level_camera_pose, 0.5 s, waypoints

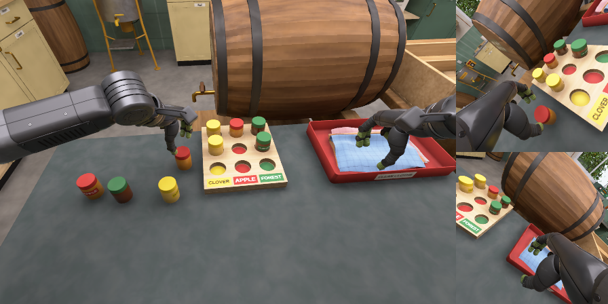R 318 359 334, 0 100 -1, -14 1 99, 52, tips 14 13 124, 24 79 125, 7 80 125, -10 41 66, -22 40 59. L -125 413 422, 0 100 0, -29 0 -96, 51, tips 15 -14 124, 24 -79 125, 6 -80 125, -10 -40 66, -21 -39 60. Base. Head -3 42. Camera 511, 0 73 68, 100 0 0
R580590334500600499486501599052t500500500i500500500m500500500r500500500l500500500 L469603356500600500471500404051t500500500i500500500m500500500r500500500l500500500 B500500500 E500500

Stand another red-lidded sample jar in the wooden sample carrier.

R580590334500600500486500599053t500499500l500500499 L469613355500600500471500404059t500503500i500495500m500496500l500501500
